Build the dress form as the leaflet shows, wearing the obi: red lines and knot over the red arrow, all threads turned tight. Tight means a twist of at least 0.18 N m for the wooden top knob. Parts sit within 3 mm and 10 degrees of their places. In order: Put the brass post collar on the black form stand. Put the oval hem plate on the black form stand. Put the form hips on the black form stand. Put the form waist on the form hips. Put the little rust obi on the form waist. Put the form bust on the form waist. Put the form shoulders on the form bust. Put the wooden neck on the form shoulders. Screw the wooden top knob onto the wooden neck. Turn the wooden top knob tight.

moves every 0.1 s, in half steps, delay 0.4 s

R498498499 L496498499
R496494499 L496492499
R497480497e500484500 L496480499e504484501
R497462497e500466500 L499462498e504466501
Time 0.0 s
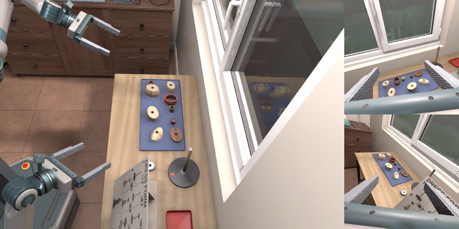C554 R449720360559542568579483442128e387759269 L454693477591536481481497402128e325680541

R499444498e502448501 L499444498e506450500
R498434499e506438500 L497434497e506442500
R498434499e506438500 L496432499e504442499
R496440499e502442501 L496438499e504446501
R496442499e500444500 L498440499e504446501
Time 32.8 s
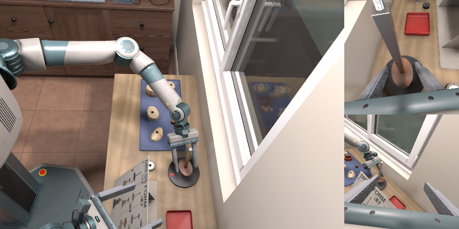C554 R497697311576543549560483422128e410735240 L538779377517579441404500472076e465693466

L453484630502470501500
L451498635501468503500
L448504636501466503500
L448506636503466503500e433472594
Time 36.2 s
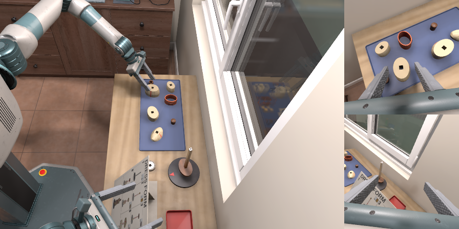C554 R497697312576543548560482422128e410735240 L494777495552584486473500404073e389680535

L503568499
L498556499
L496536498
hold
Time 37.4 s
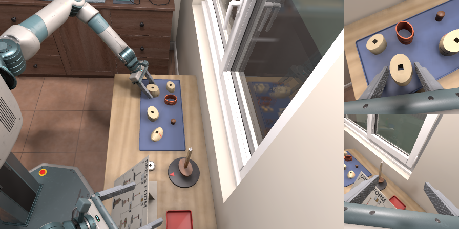C554 R497697312576543548560482422128e410735240 L497792495552584484472500404061e399684532

L499456497500500500490
L508424482501504498500
L518404456500512500500
L529398425500520500500
L540404402500528500500
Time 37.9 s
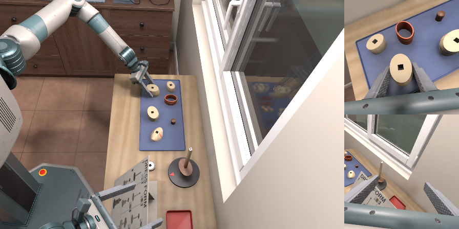C554 R497697312576543548560482422128e410735240 L497792495552584484472500404059e398683532

L547412387500532500500
L550416380500534500500e574476472
L550416378500536500500e580474468
L548416379500536500500e584468459
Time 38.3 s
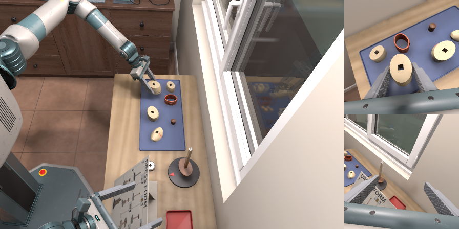C554 R497697312576543548560482422128e410735240 L500777488551584481466500406059e398680532

L548418379500536500500
L548418379500534500500
L550418380498534499500
L548418379498534499500
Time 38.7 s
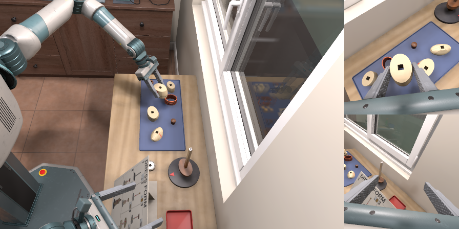C554 R497697312576543548560482422128e410735240 L509764470546584472448500414059e410677528

L547418381500534500500
L547418381501534498500e590470429
L548420379501534498500e591468421
L548422379499536497500e589468416
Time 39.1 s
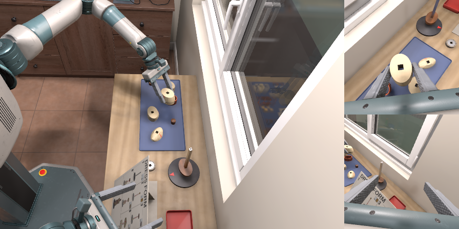C554 R497697311576543548560482422128e410735240 L517752451540584464433500426059e423672520

L551428376498536499500e591476406
L552436374500536500500
L552450370500534500500
L552462368501534498500
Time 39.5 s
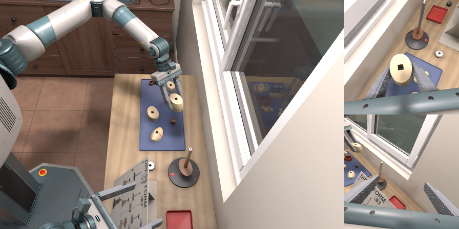C554 R497697311576543548560482422128e410735240 L526739432532584457420500440059e438667509

L548472377499532497500
L542482394499526497500
L529492425498518499500
L516494457
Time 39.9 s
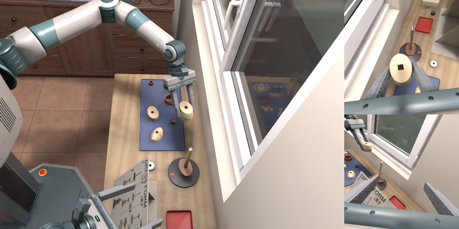C554 R497697311576543548560482422128e410735240 L536729409521584451409499460059e452665492

hold
hold
hold
hold
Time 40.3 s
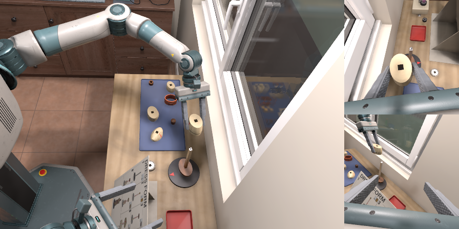C554 R497697311576543548560483422128e410735240 L542727395515584448404499471059e461666478

hold
hold
L497498503
hold
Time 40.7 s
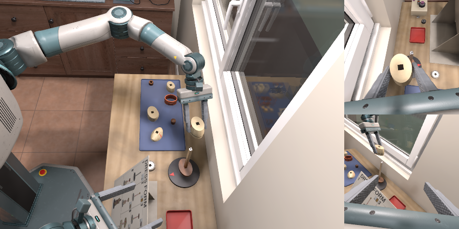C554 R497697311576543548560482422128e410735240 L543727394515584448404500471059e461666478

hold
L491502481
L485506457
L476510427
L472510411
L472508415e519492454
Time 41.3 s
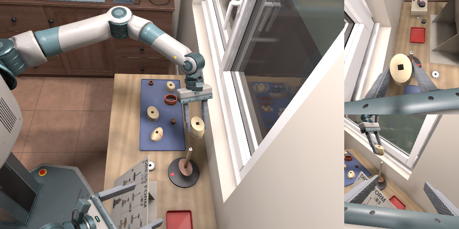C554 R497697311576543548560482422128e410735240 L543727395515584448404500471059e461666478

L478508433
L484512459
L491522481500502500500
L495530496
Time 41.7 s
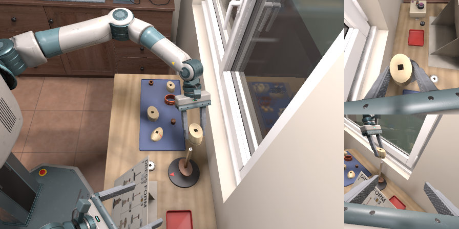C554 R497697311576543548560482422128e410735240 L540729384515584448404500471059e464666472

L497536501
L497542501
L497550501
L497572501
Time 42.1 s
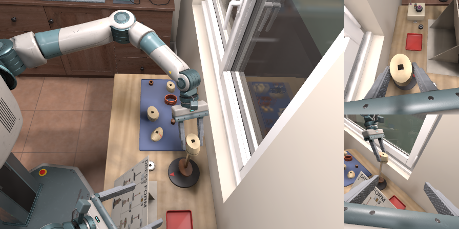C554 R497697311576543549560482422128e410735240 L538733377515584448404500472059e465666469

L497594501
L497610501
L497620501
L497622501
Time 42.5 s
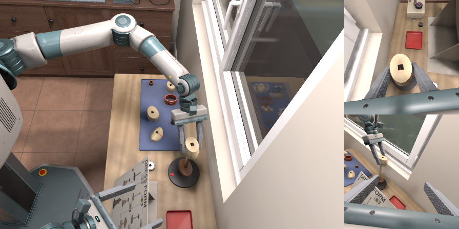C554 R497697311576543549560482422128e410735240 L538741377515584448404500472059e465671469

L497620501
L497602501501498498500e503560477
L497582501e503548477
L497558501e501534483
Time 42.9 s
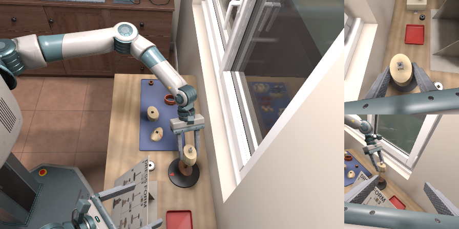C554 R497697311576543548560482422128e410735240 L538760376514584448404499472059e466682467

L497540501
L497524503
hold
hold
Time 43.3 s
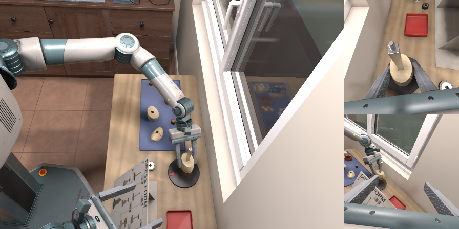C554 R497697311576543548560482422128e410735240 L538774376515584448404500472059e466690465

hold
L499500502500500500517
hold
hold
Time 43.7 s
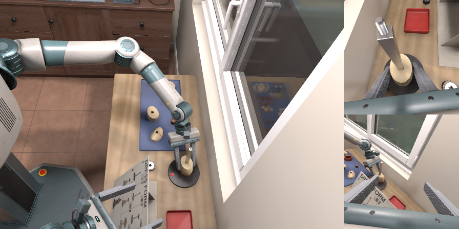C554 R497697311576543549560482422128e410735240 L538778376516584448404500472059e466692464

L498498499
hold
hold
L493474517
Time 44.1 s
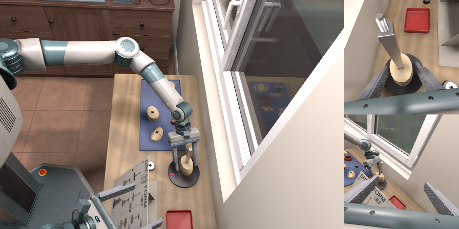C554 R497697311576543549560482422128e410735240 L538778377515584448404500472076e466692464

L489452537502502501500
L484438571504510502500
L478444601507522503500
L478466627512532503500
L479486641514542502500
L478500647516546502500
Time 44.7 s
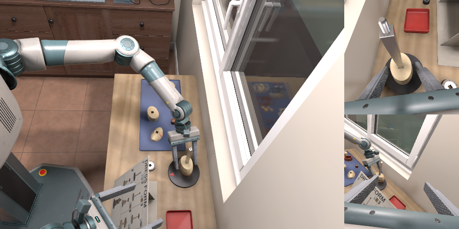C554 R497697311576543549560483422128e410735240 L537774380515584448404500472076e465689469

L479506649519548501500e487498527
L479508649520548499500e488496523
L481508652518548499500e492494518
L481508652518548499500
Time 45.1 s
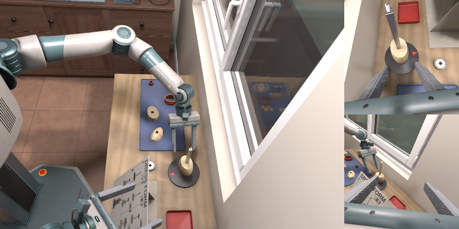C554 R497697311576543549560482422128e410735240 L533769402504588453400500493076e461687478

L482510653519548497500
L483510651519548495500
L483510651518548492500
L483508651518548492500
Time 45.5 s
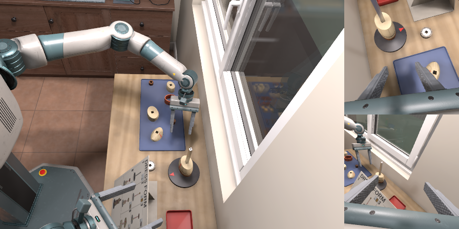C554 R497697311576543549560482422128e410735240 L530771426493592462402501519076e458686483

L485508652516548492500
L487508653516548492500
L487508653517548490497
L487508653515548489500
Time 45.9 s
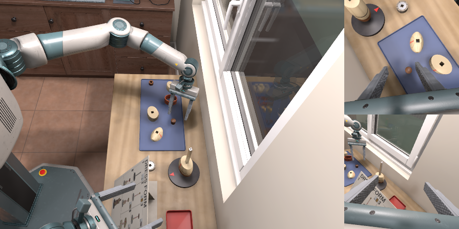C554 R497697311576543549560482422128e410735240 L528772448488595472409501542076e455686488

L488508651514548486500e475494533
L488506651512546486500
L490506645512546486500
L490504628512540487500
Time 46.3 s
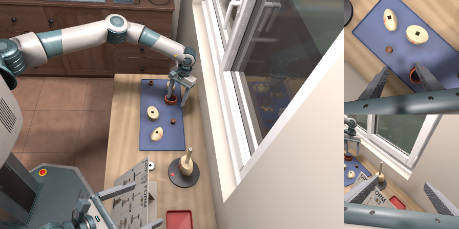C554 R497697311576543548560482422128e410735240 L525774472487598484424500565073e451686494

L492504598509532489500
L494502562505520493500
hold
L498498510503504499500
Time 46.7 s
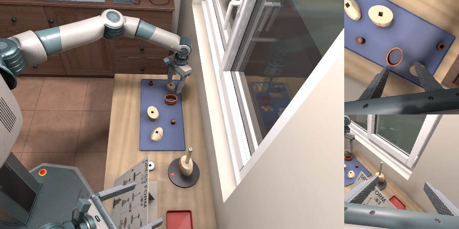C554 R497697311576543548560482422128e410735240 L523776499492600494445501584073e446685500

hold
L498496499
hold
hold
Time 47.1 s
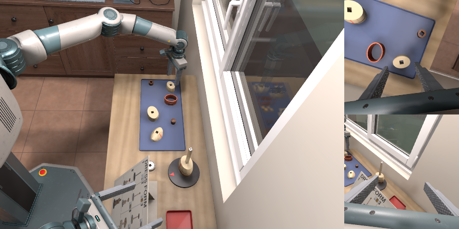C554 R497697312576543548560482422128e410735240 L523776507494600497453500588073e444685502

hold
L497496497
hold
hold
L496496498
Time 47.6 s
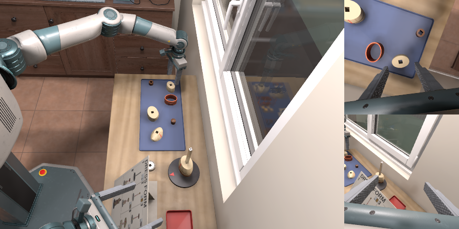C554 R497697312576543548560482422128e410735240 L523776507495600498453500588073e444685502

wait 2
L490516494500502500500
L485536489
L485558489
L490568494
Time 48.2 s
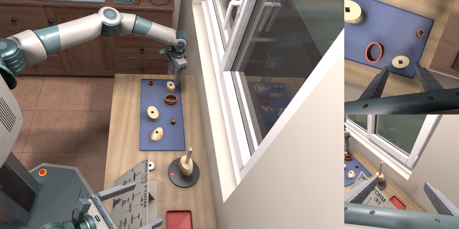C554 R497697311576543548560482422128e410735240 L523776507495600498453500588073e444685502

L495566496
L496556498
L498536499
hold
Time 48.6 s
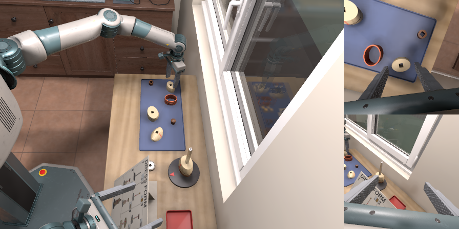C554 R497697311576543548560482422128e410735240 L521784505494600498454500589073e444689502

hold
hold
hold
L496496498501500498460
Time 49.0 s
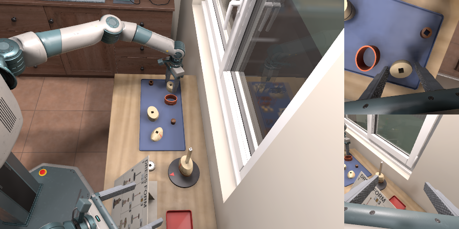C554 R497697312576543548560482422128e410735240 L521792505494600497454500589073e445693500

L496496498501500498460
L496496498500500500460
L498496499500500500490
L499482497500500500490
L497454497500500500490
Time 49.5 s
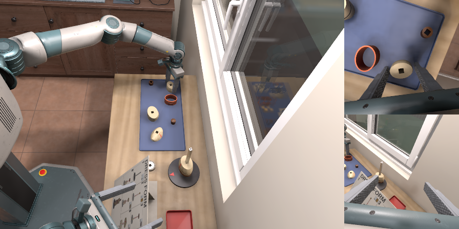C554 R497697311576543548560482422128e410735240 L521792505495600498454500589059e445693500

L498428484500492500500
L499414467498478499500
L498418447498464499500
L500432433500456500500
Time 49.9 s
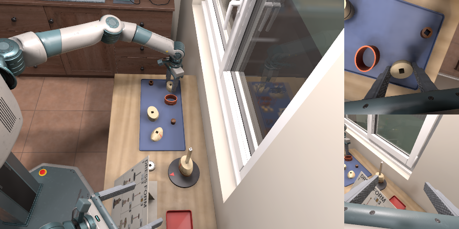C554 R497697311576543548560482422128e410735240 L521791505495600498454500589059e444692501

L500446426499450502500e509468495
Re499498497 L501454425499448502500e513470490
L501458425499448502500
L501456425500450500500
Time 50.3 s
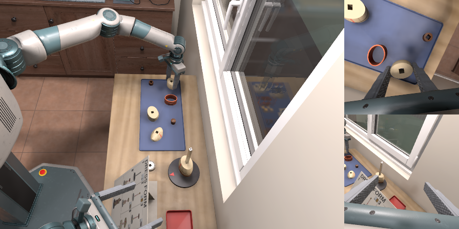C554 R497697312576543548560482422128e410735240 L521778500496600497443500582059e442685504

L501458425500450500500
L501458425498448499500
L503458424498448499500
L502458423498448499500
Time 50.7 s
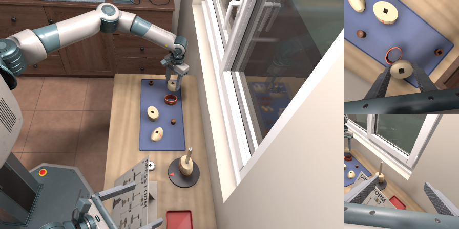C554 R497697311576543548560482422128e410734240 L522770487496600496420500560059e443680504

L502456423500450500500
L501456425500448500500
L501458425499448502500
L503458425499448502500e520476472
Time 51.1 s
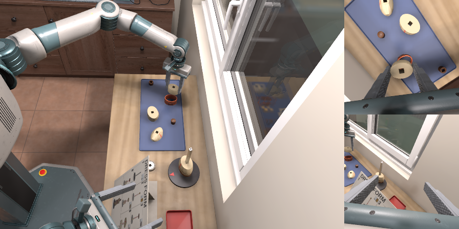C554 R497697311576543548560482422128e410734240 L523764475498600495406500535059e445676502

L503458425498450499500e523474471
L501458425500450500500
L503456425500450500500
L501456425500448500500
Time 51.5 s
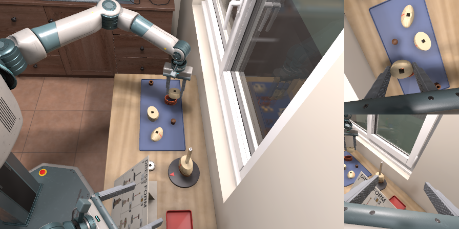C554 R497697311576543548560482422128e410734240 L524757463499600494400500506059e447673499

L503456425500448500500
L501458425498448499500
L502458427498448499500
L502458427498450499500
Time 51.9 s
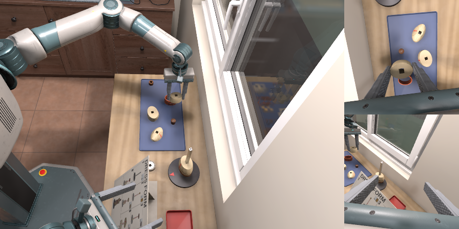C554 R497697311576543548560482422128e410735240 L525752452501600495402500482059e450668495

L500458426500450500500
L501458425500450500500e528470449
L501458425500448500500
L503458425500448500500
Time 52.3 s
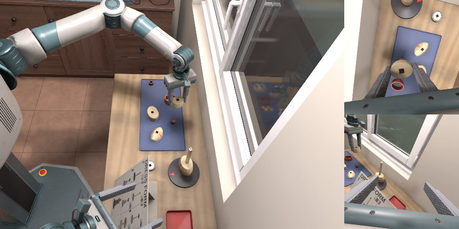C554 R497697311576543548560482422128e410735240 L526745440503600495411500454059e454664490

L502458427500448500500
L502458427500448500500
L502460427500448500500
L502460427498450499500
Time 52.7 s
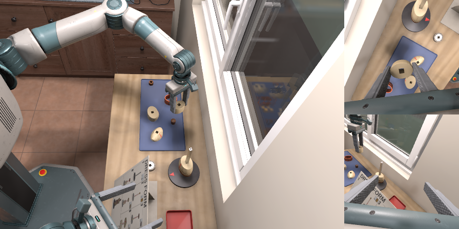C554 R497697311576543548560482422128e410734240 L527739428504600496428500431059e457659482

L501462425498450499500
L501466425498450499500
L502472423500448500500
L502478423500448500500e521480422
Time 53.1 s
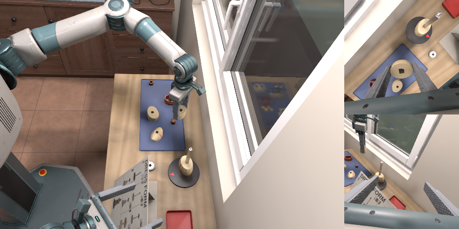C554 R497697311576543548560482422128e410734240 L528732415505600497454500411059e461655474

L502486421501448498500
L500490420501448498500
L501494418501450498500
L501496418498450499500
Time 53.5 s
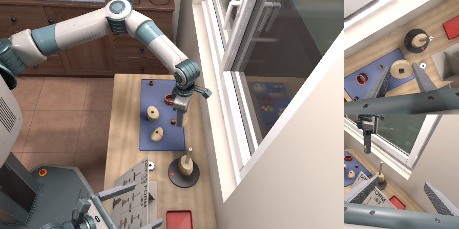C554 R497697311576543548560482422128e410734240 L528727403505600498481499402059e464651464

L501498425498454499500
L500498437498460499500
L499498456500472500500
L499498476500484500500
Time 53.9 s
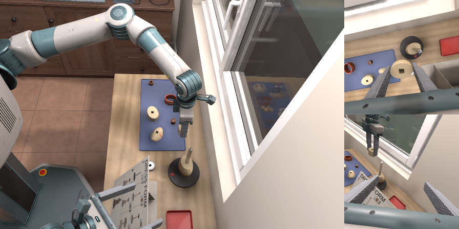C554 R497697311576543548560482422128e410734240 L529726391506600500506500400059e467649451

hold
hold
hold
hold
